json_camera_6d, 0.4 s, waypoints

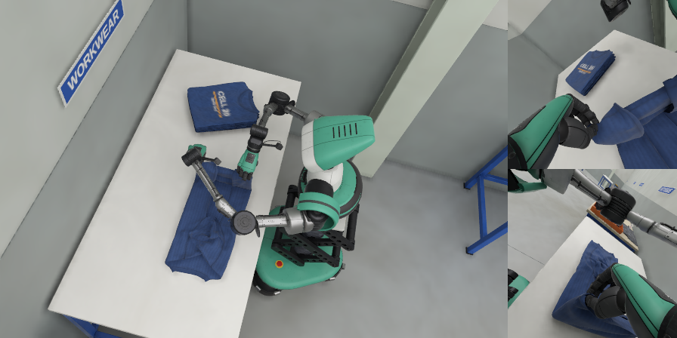R -21 31 1888, -11 52 85, -33 79 -52, 0, tips 14 43 122, 18 57 125, 4 56 124, -12 52 122, -27 54 110. L -237 -32 1895, -11 51 85, -15 84 -53, 0, tips 15 -47 121, 21 -58 126, 4 -56 125, -13 -51 122, -28 -53 110. Base. Camera 2623, 12 -52 -85
{"right": {"position": [-0.021, 0.031, 1.888], "rotation": [0.938, 0.338, -0.079, -0.328, 0.787, -0.523], "gripper": 0.000, "thumb": [0.014, 0.043, 0.122], "index": [0.018, 0.057, 0.125], "middle": [0.004, 0.056, 0.124], "ring": [-0.012, 0.052, 0.122], "little": [-0.027, 0.054, 0.110]}, "left": {"position": [-0.237, -0.032, 1.895], "rotation": [0.983, 0.183, 0.021, -0.145, 0.838, -0.526], "gripper": 0.000, "thumb": [0.015, -0.047, 0.121], "index": [0.021, -0.058, 0.126], "middle": [0.004, -0.056, 0.125], "ring": [-0.013, -0.051, 0.122], "little": [-0.028, -0.053, 0.110]}, "base": [0.000, 0.000, 0.000]}

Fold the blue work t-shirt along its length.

{"right": {"position": [-0.022, 0.033, 1.882], "rotation": [0.939, 0.335, -0.075, -0.324, 0.788, -0.523], "gripper": 0.000, "thumb": [0.018, 0.067, 0.110], "index": [0.019, 0.039, 0.118], "middle": [0.005, 0.051, 0.122], "ring": [-0.012, 0.052, 0.122], "little": [-0.027, 0.054, 0.110]}, "left": {"position": [-0.238, -0.029, 1.888], "rotation": [0.983, 0.182, 0.019, -0.144, 0.837, -0.527], "gripper": 0.000, "thumb": [0.018, -0.066, 0.111], "index": [0.020, -0.040, 0.118], "middle": [0.004, -0.049, 0.122], "ring": [-0.013, -0.051, 0.122], "little": [-0.028, -0.053, 0.110]}, "base": [0.000, 0.000, 0.000]}
